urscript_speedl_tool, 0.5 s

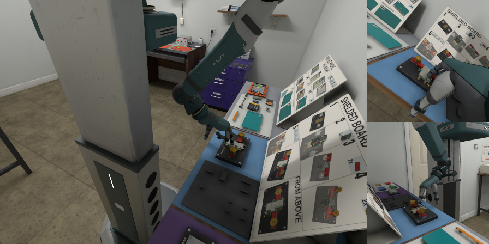R 161 450 516, 21 98 6, 89 -16 -43, 65, tips 15 -12 123, 16 93 127, 6 43 75. Base. Camera 483, 2 58 81, 100 -4 0

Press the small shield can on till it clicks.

speedl(in_tool([0.002, 0.003, -0.008, 0.00, 0.00, 0.00]), a=5)
rq_move(66)
set_thumb([0.000, 0.000, 0.000])
set_index([-0.002, 0.027, -0.006])
set_middle([0.000, 0.000, 0.000])
set_base([0.000, 0.000, 0.000])
